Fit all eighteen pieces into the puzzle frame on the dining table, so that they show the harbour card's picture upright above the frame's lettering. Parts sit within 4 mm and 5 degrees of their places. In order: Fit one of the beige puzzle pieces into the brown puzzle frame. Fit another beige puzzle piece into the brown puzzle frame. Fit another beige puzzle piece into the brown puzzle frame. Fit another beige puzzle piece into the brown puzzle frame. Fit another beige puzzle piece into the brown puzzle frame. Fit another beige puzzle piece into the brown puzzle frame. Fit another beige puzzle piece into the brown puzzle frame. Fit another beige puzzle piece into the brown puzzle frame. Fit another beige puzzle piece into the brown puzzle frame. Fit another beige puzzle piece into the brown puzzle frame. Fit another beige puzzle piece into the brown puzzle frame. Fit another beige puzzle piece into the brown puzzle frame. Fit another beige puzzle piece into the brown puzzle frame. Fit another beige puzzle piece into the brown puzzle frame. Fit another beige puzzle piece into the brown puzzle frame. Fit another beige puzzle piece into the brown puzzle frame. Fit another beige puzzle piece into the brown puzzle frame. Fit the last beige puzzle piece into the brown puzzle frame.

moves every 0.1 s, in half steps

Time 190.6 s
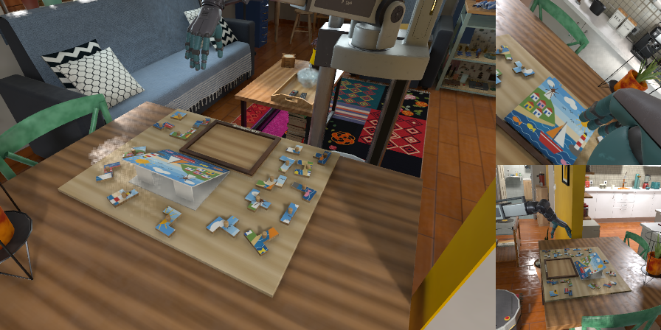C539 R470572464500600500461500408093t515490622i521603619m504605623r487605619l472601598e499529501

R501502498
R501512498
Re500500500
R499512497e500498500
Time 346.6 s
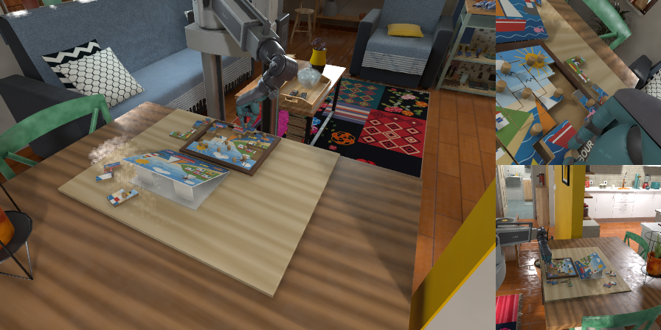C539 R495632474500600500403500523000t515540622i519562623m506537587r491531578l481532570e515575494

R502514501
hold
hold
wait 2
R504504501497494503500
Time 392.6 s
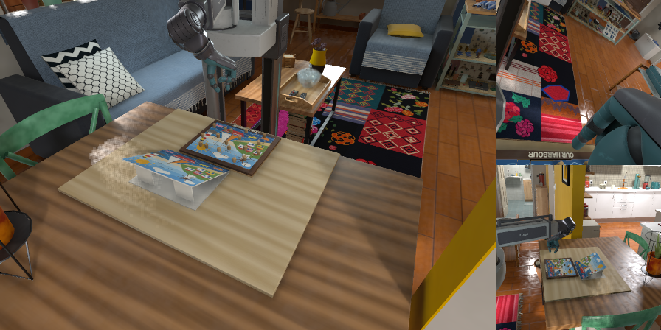C539 R476600477500600500587501550007t515530621i515566623m506536587r491531578l481532570e459549486

done
